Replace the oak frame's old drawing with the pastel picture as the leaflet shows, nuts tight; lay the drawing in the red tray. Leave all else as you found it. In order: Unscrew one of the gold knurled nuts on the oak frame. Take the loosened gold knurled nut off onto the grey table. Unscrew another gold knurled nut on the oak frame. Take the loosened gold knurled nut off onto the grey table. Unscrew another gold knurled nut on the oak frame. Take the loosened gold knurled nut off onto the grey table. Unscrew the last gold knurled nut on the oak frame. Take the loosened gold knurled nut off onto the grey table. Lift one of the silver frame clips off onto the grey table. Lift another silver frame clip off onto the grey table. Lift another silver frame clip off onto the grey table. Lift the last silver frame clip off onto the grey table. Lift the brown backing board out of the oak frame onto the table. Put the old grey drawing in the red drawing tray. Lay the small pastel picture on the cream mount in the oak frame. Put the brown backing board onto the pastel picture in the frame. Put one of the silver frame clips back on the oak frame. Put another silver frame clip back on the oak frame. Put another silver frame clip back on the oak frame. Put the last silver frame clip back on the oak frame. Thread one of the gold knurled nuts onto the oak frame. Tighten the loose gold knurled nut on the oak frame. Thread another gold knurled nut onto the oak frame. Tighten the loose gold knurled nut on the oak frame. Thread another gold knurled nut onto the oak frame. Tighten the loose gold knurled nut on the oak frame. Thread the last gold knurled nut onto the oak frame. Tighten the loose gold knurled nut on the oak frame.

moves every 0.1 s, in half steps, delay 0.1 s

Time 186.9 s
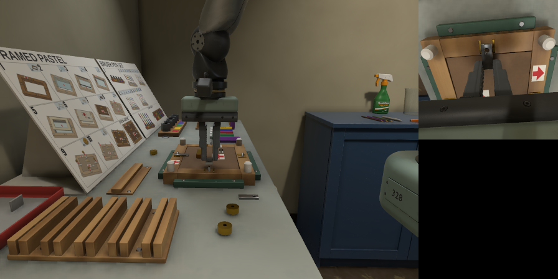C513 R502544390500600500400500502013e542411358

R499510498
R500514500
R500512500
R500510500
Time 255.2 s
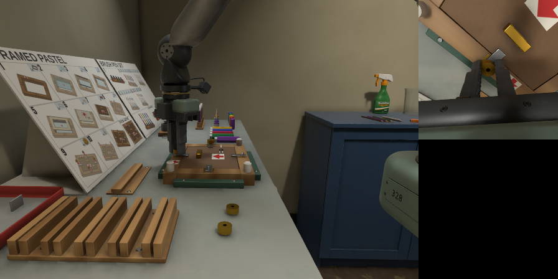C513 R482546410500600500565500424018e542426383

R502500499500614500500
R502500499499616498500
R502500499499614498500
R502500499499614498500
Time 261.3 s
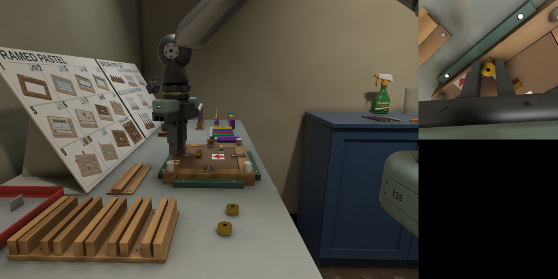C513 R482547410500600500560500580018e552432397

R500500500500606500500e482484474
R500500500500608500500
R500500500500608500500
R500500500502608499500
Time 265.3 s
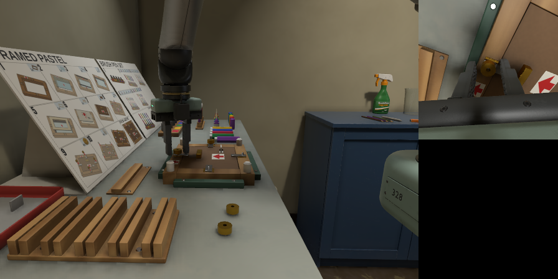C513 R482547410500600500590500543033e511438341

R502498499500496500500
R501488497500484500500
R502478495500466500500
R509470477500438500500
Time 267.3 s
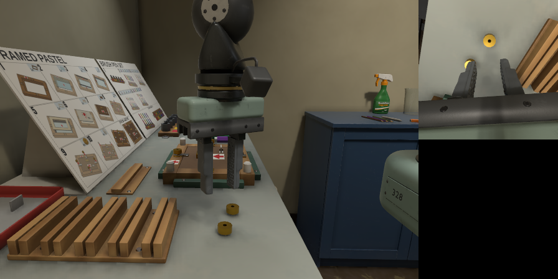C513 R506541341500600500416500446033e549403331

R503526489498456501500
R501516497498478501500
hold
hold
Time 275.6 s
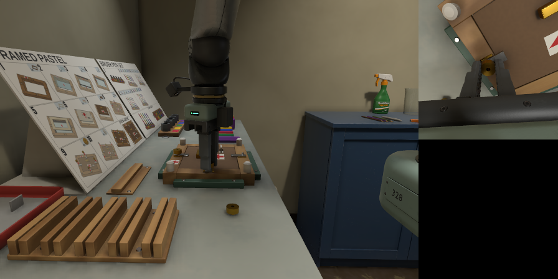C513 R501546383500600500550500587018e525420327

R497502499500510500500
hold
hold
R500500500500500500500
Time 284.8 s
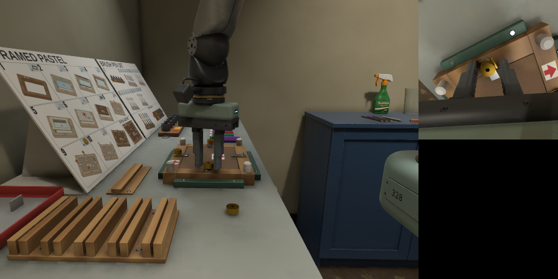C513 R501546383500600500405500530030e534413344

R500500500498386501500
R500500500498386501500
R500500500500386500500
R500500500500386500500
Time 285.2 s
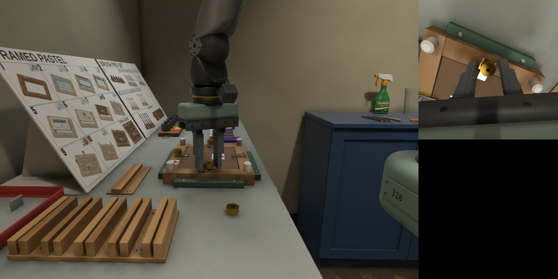C513 R501546383500600500417500445030e539412352

R500500500500386500500
R500500500500386500500
R500500500500386500500
R500500500500386500500
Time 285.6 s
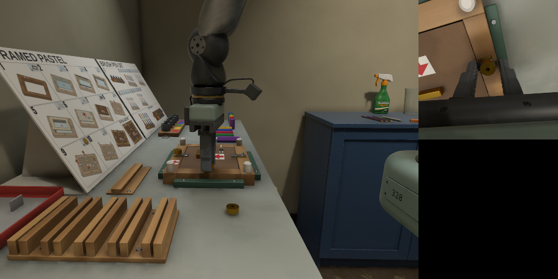C513 R501546383500600500491500400030e543411359

R500500500500386500500
R500500500500386500500
R500500500500386500500
R500500500500386500500
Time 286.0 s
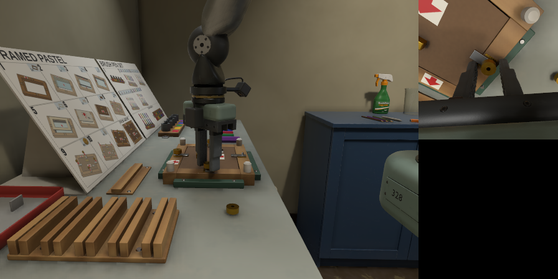C513 R501546383500600500571500430030e547412367

R500500500500386500500
R500502500500386500500
R500502500500386500500
R500500500500386500500
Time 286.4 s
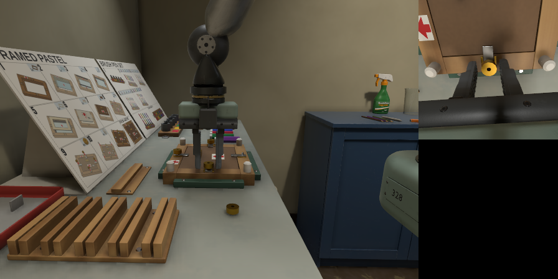C513 R501546383500600500599500511030e552413375

R502500499500390500500
R500500500500412500500
R500500500499440498470
R500500500498470501500
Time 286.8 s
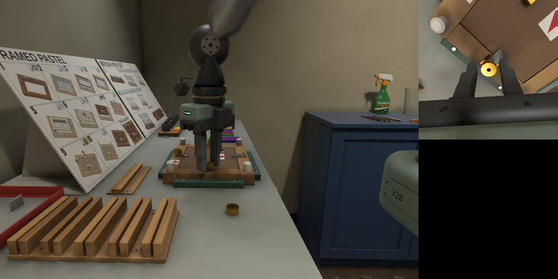C513 R501546383500600501561500579030e556416382

hold
R499500498500500500500
R499500498499508498500
R499500498500550500500
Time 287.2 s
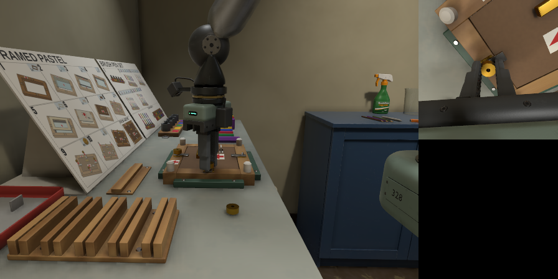C513 R501546383500600500550500587018e557416384

R499500498500594500500
R499500498500612500500
R499500498500616500500
R499500498500616500500
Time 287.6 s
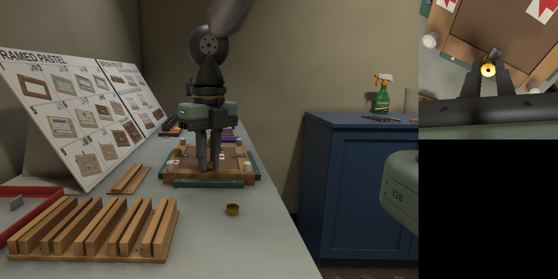C513 R501546383500600500590500544018e554414378

R499500498500616500500
R499500498500616500500
R499500498500616500500
R499500498500616500500
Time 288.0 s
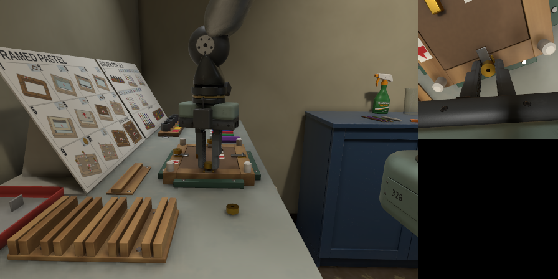C513 R501546383500600500591500459018e549412370

R497500499500616500500
R497500499500616500500
R497500499500616500500
R497500499500616500500
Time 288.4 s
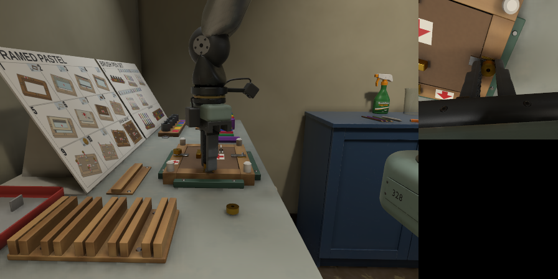C513 R501546383500600500525500403018e545411362

R497500499500616500500
R497500499500616500500
R497500499500616500500
R497500499500616500500
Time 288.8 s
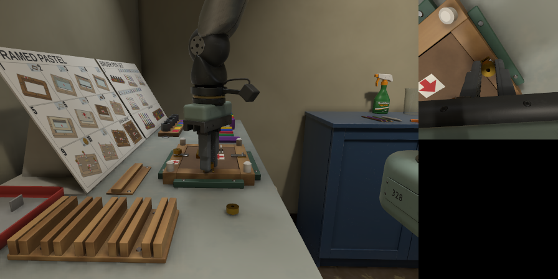C513 R501546383500600500441500420018e541411355

R498500501500616500500
R498500501500616500500
R498500501500616500500
R498500501500616500500
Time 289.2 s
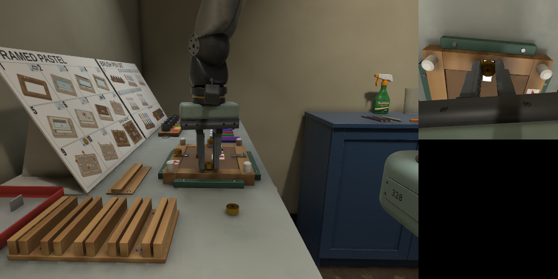C513 R501546383500600500400500496018e536412347

R498500501500614500500
R500500500500614500500
R500500500500614500500
R500500500502614499500
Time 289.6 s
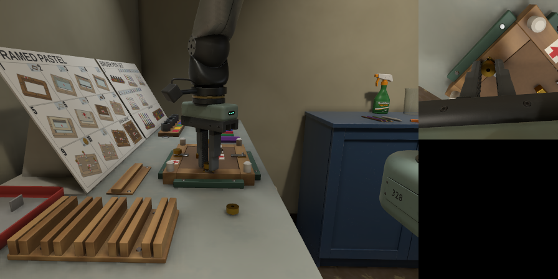C513 R501546383500600500434500575018e531415339

R500500500501616497500
R500500500500616500500e479518464
R500500500500610500500
R500500500500586500500
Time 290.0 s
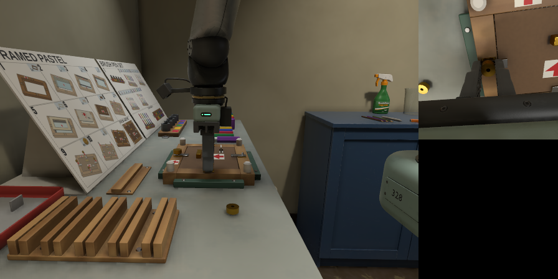C513 R501546383500600500517500599018e526419330

R499500498500560500512
R499500498500530500500
R499500498500508500500
hold
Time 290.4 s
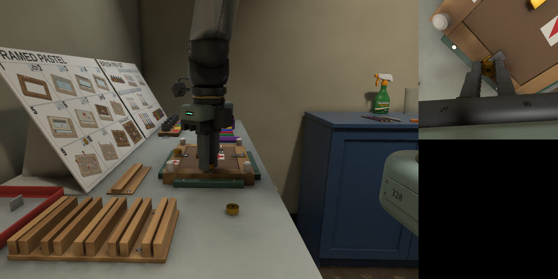C513 R501546383500600500561500579018e523422326

hold
hold
hold
hold
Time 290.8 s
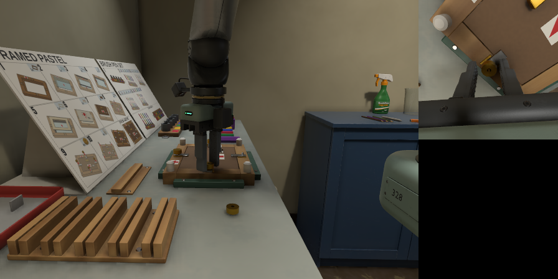C513 R501546383500600500562500579030e523422325

hold
hold
R500500500500452500500
R500500500500402500500
R501500502500386500500
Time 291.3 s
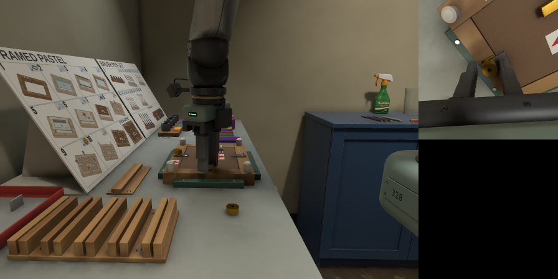C513 R501546383500600500539500592030e524421327

R500500500500386500500
R500500500500386500500
R501498502500384500500
R500500500500384500500
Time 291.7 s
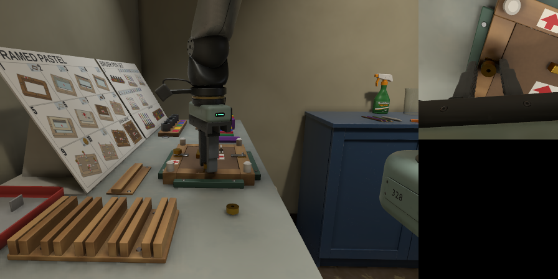C513 R501547383500600500453500588030e529416336

R500500500500386500500
R500500500500386500500
R500500500499386498500
R500500500499386498500
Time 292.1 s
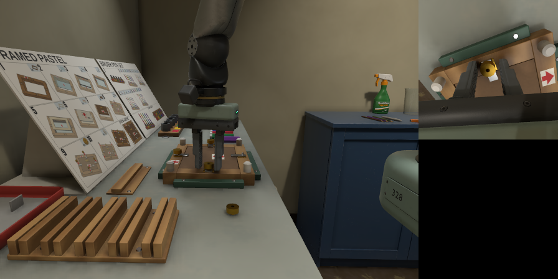C513 R501547383500600500402500519030e534413344

R500500500498386501500
R502500499498386501500
R500500500500386500500
R500500500500386500500
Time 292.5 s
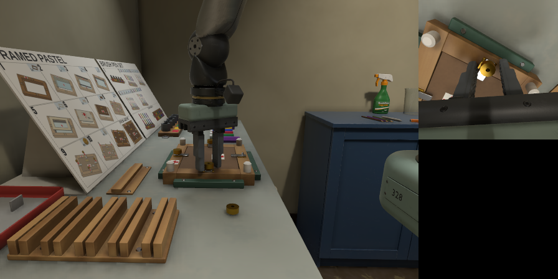C513 R501547383500600500424500436030e539412352

R500498500500386500500
R500500500500386500500
R500500500500386500500
R500500500500386500500
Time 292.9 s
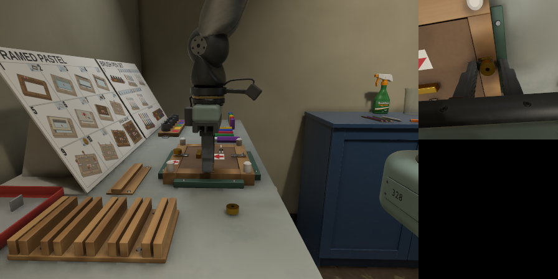C513 R501546383500600500502500400030e543411360

R500500500500386500500
R500500500500386500500
R500500500500386500500
R500500500500386500500
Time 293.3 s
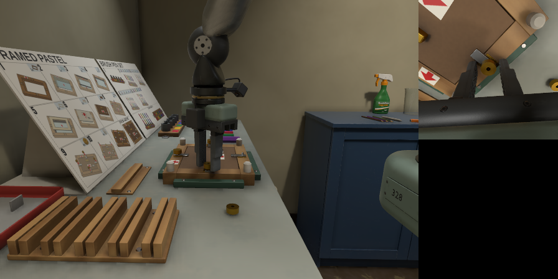C513 R501546383500600500579500438030e547412367

R500500500500386500500
R500500500500386500500
R500502500499386498500
R500500500500386500500
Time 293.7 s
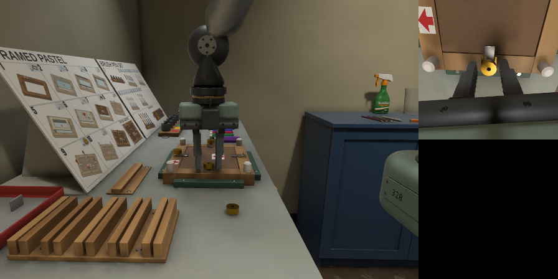C513 R501546383500600500597500522030e552413375

R500500500498390501500
R500500500498412501500
R500502500500440500470
R500500500500470500500
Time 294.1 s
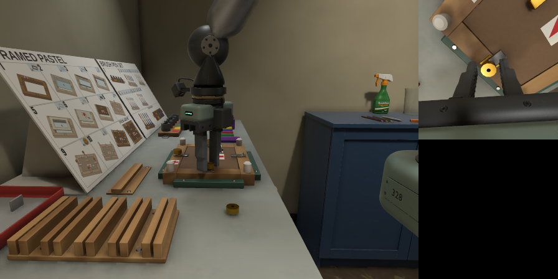C513 R501546383500600500557500582030e556416383

R500500500500492500500
hold
R499500498500508500500
R499500498500548500500
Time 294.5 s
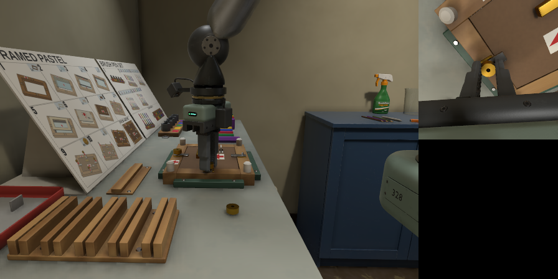C513 R501546383500600500550500586018e557417384

R499500498500588500500
R499500498500606500500
R499500498500610500500
R499500498500610500500
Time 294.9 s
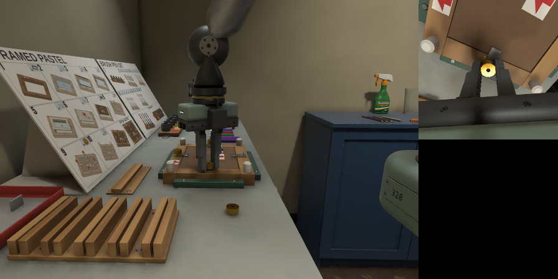C513 R501546383500600500592500538018e554415379

R499500498500610500500
R499500498500610500500
R499500498500610500500
R499500498500610500500
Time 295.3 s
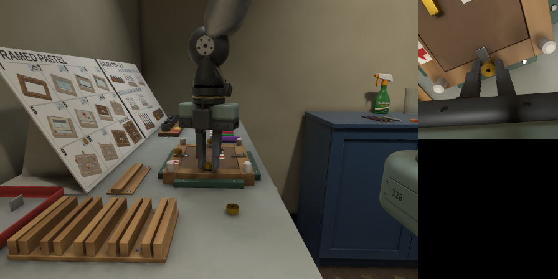C513 R501547383500600500590500457018e550412371

R499500498500612500500
R497500499500610500500
R497500499500610500500
R497500499500610500500
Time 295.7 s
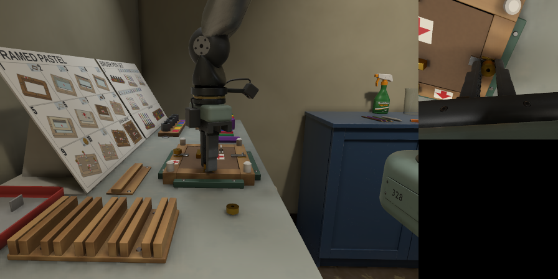C513 R501547383500600500528500404018e546411364

R497500499500610500500
R497500499500610500500
R497500499500610500500
R497500499500610500500
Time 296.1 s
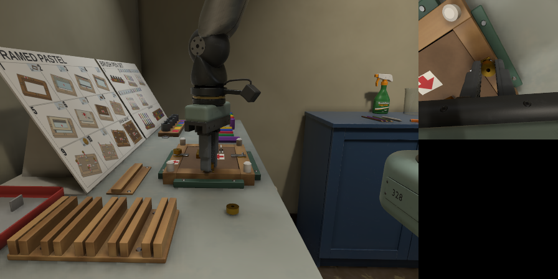C513 R501547383500600500447500415018e541411357

R497500499500610500500
R498500501500610500500
R498500501500610500500
R498500501500610500500
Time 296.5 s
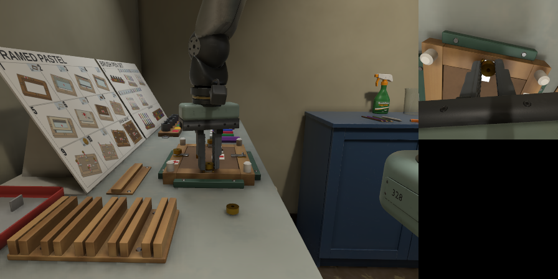C513 R501547383500600500401500483018e537412349

R498500501500610500500
R498500501500608500500
R500500500500608500500
R500500500502608499500
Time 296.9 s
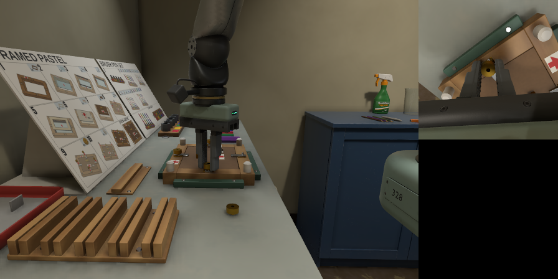C513 R501547383500600500422500563018e533414342

R500500500502608499500
R500500500500610500500
R500500500500608500500
R500500500500600500500
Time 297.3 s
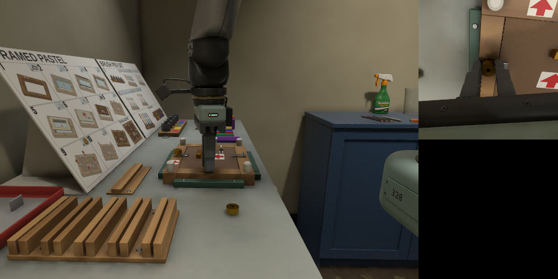C513 R501547383500600500495500600018e528417333

R500500500500594500500
R500500500500590500500
R499500498500588500500
R499500498500576500500
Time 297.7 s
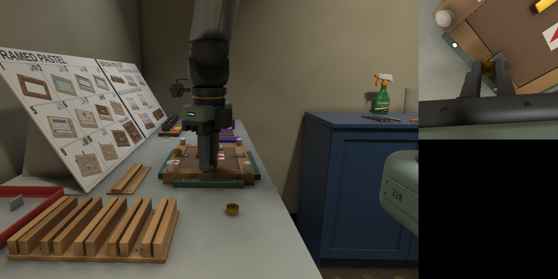C513 R501547383500600500562500579018e524422326

R499500498500558500500
R499500498500534500500
hold
hold
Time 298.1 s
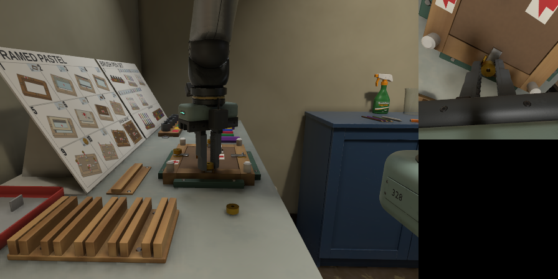C513 R501547383500600500585500553019e521425322

R500500500500500500500
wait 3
R500500500500500500514
hold
hold
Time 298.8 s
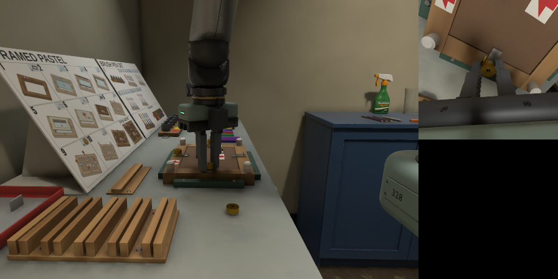C513 R501547383500600500585500552027e521425321

hold
hold
R499494498500488500500
R501488497500472500500
R502480495499446498500
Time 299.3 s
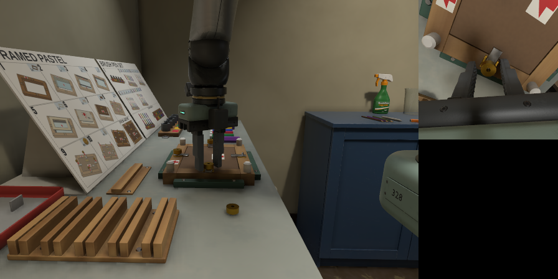C513 R501546383500600500583500555033e522424322

R503472489499420498500
R508474480500404500500
R509480470498398501500
R512490462500396500500
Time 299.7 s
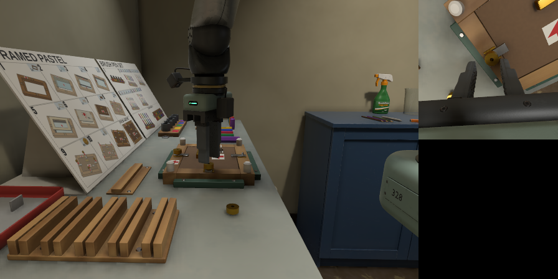C513 R502541381500600500541500591033e529417324

R514496457500396500500
R514500454500396500500
R514500454500396500500
R516500453499396498500
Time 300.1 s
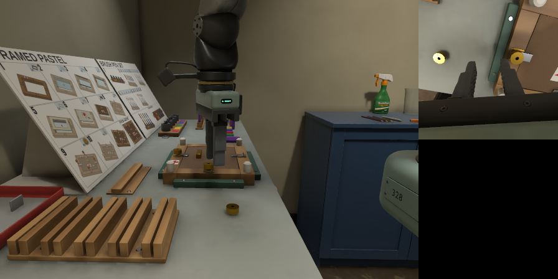C513 R505540371500600500462500592033e538409327

R516500453499396498500
R514500454498396501500
R514500454498396501500
R514504457500396500500
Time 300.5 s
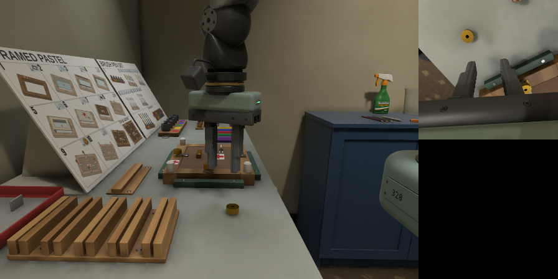C513 R508540361500600500407500536033e546405330

R512512462500396500500
R508520473499398498500
R505526484499404498500
R502526490500426500500
